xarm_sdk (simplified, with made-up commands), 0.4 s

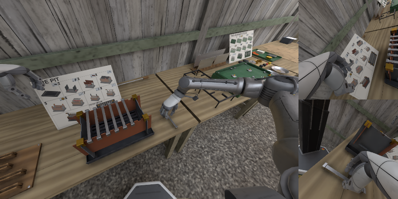R 532 -161 24, -5 -2 -100, -41 91 0, 26, tips 15 30 134, 25 72 135, 6 72 135, -12 72 132. L 497 453 299, 0 0 -100, -97 26 0, 40, tips 14 -23 134, 25 -78 135, 7 -79 136, -11 -79 131. Base. Camera 135 -4 596, 69 -5 -72, -7 -100 0
right.set_servo_cartesian([532.1, -160.9, 24.3, 180.0, -2.9, -156.0])
right.set_gripper_position(214)
right.move_thumb(15.1, 29.9, 134.4)
right.move_index(24.8, 72.1, 135.4)
right.move_middle(6.1, 72.5, 135.3)
right.move_ring(-11.5, 71.6, 131.8)
left.set_servo_cartesian([497.2, 453.2, 299.2, 179.9, -0.2, -104.9])
left.set_gripper_position(324)
left.move_thumb(14.0, -22.9, 134.1)
left.move_index(25.1, -78.3, 135.1)
left.move_middle(6.9, -79.0, 135.6)
left.move_ring(-11.0, -79.0, 131.0)
base.move(0.0, 0.0, 0.0)

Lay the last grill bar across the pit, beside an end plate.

right.set_servo_cartesian([532.5, -161.6, 3.5, 180.0, -2.8, -156.0])
right.set_gripper_position(104)
right.move_thumb(16.6, 36.5, 134.4)
right.move_index(24.8, 64.3, 135.4)
right.move_middle(6.0, 64.8, 135.3)
right.move_ring(-11.5, 62.3, 130.8)
left.set_servo_cartesian([497.1, 453.0, 299.3, 179.9, -0.2, -104.9])
left.move_thumb(14.3, -22.7, 134.1)
left.move_index(25.2, -77.6, 135.2)
left.move_middle(6.8, -79.1, 135.6)
left.move_ring(-11.0, -78.3, 131.2)
